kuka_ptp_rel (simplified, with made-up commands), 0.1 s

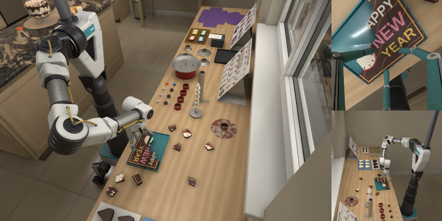R joints 77 52 -115 119 -117 66 55, 318 -186 46, -1 -3 -100, -94 -33 2, 68, tips 0 -41 199, 35 20 199, -35 20 199. Torso joints 470. Base. Camera 703 -762 1002, -25 65 -72, 95 31 -5

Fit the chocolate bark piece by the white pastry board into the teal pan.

PTP_REL {A1 1.44, A2 4.47, A3 -1.67, A4 -0.41, A5 0.93, A6 -1.77, A7 -12.45}
GRIP(68.4)
